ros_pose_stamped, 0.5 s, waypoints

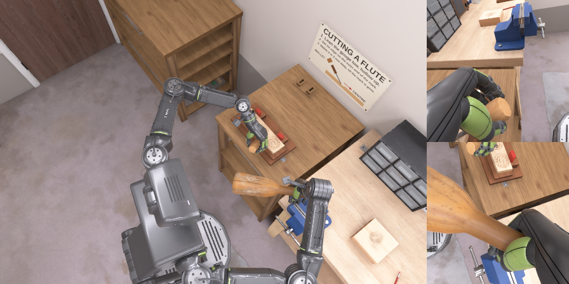R 472 -84 1098, -37 -27 -89, 52 73 -44, 0, tips 13 52 117, 20 40 121, 5 35 117, -11 44 118, -27 47 108. L 462 209 981, -28 -29 -91, -65 76 -4, 32, tips 6 -20 123, 22 -66 125, 5 -68 125, -13 -68 123, -27 -65 109. Base. Camera 107 -254 2278, 14 39 -91, 93 -37 -2
right_pose: {position: {x: 0.4718, y: -0.0844, z: 1.0981}, orientation: {x: -0.309, y: -0.921, z: 0.193, w: 0.138}}
right_gripper: {position: 0.0000}
right_thumb: {thumb_x: 0.0131, thumb_y: 0.0518, thumb_z: 0.1172}
right_index: {index_x: 0.0201, index_y: 0.0396, index_z: 0.1211}
right_middle: {middle_x: 0.0053, middle_y: 0.0346, middle_z: 0.1172}
right_ring: {ring_x: -0.0108, ring_y: 0.0439, ring_z: 0.1182}
right_little: {little_x: -0.0269, little_y: 0.0471, little_z: 0.1085}
left_pose: {position: {x: 0.4618, y: 0.2090, z: 0.9810}, orientation: {x: 0.338, y: -0.918, z: 0.090, w: 0.187}}
left_gripper: {position: 0.0321}
left_thumb: {thumb_x: 0.0058, thumb_y: -0.0199, thumb_z: 0.1234}
left_index: {index_x: 0.0220, index_y: -0.0657, index_z: 0.1248}
left_middle: {middle_x: 0.0048, middle_y: -0.0682, middle_z: 0.1254}
left_ring: {ring_x: -0.0126, ring_y: -0.0679, ring_z: 0.1226}
left_little: {little_x: -0.0274, little_y: -0.0647, little_z: 0.1092}
base: {forward: 0.0000, left: 0.0000, turn_left: 0.000}

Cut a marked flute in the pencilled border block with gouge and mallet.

right_pose: {position: {x: 0.4712, y: -0.0838, z: 1.1002}, orientation: {x: -0.306, y: -0.921, z: 0.188, w: 0.149}}
right_thumb: {thumb_x: 0.0221, thumb_y: 0.0818, thumb_z: 0.0982}
right_index: {index_x: 0.0171, index_y: 0.0185, index_z: 0.1070}
right_middle: {middle_x: 0.0047, middle_y: 0.0347, middle_z: 0.1178}
right_ring: {ring_x: -0.0113, ring_y: 0.0435, ring_z: 0.1185}
right_little: {little_x: -0.0264, little_y: 0.0472, little_z: 0.1085}
left_pose: {position: {x: 0.4455, y: 0.1865, z: 1.0075}, orientation: {x: 0.312, y: -0.932, z: 0.082, w: 0.167}}
left_gripper: {position: 0.0172}
left_thumb: {thumb_x: 0.0130, thumb_y: -0.0630, thumb_z: 0.1075}
left_index: {index_x: 0.0205, index_y: -0.0451, index_z: 0.1172}
left_middle: {middle_x: 0.0047, middle_y: -0.0553, middle_z: 0.1203}
left_ring: {ring_x: -0.0123, ring_y: -0.0588, ring_z: 0.1200}
left_little: {little_x: -0.0275, little_y: -0.0651, little_z: 0.1092}
base: {forward: 0.0000, left: 0.0001, turn_left: 0.000}
